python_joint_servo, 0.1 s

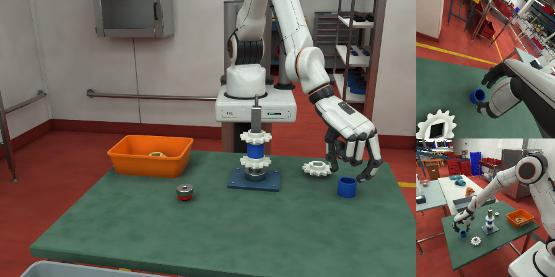R joints -18 29 106 51 28 -92, 621 280 72, 0 0 -100, 60 80 -1, 56, tips 21 28 176, 34 105 178, 9 105 178, -14 57 94, -30 55 85. Torso joints 577. Base. Camera 1603 39 517, -93 -11 -35, -11 99 -2
arm.servo_j([-0.312, 0.505, 1.854, 0.885, 0.486, -1.605])
arm.gripper.move(0.056)
arm.move_thumb(0.021, 0.028, 0.176)
arm.move_index(0.034, 0.105, 0.178)
arm.move_middle(0.009, 0.105, 0.178)
arm.move_ring(-0.014, 0.057, 0.094)
arm.move_little(-0.030, 0.055, 0.085)
torso.move(0.577)
base.move(0.000, 0.000, 0.000)

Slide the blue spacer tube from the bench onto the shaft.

arm.servo_j([-0.312, 0.509, 1.856, 0.899, 0.481, -1.617])
arm.move_thumb(0.022, 0.029, 0.176)
arm.move_little(-0.030, 0.056, 0.085)
